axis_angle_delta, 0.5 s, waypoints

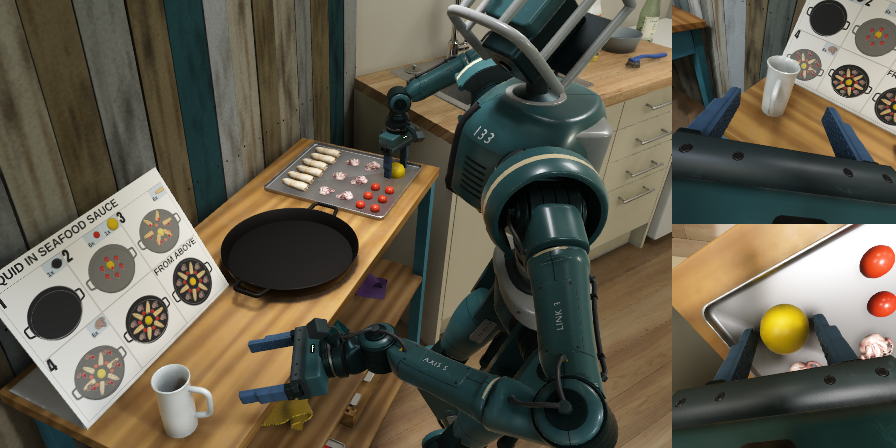R 225 -530 21, -1 1 -100, 61 79 0, 66. L 496 339 135, 97 1 -25, 2 -100 1, 94. Base. Camera 334 1002 871, 3 -83 -56, -100 -4 -1

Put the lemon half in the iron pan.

right gripper: 4.8
left position: 0.0 0.0 0.0
base: 0.0 0.0 0.0
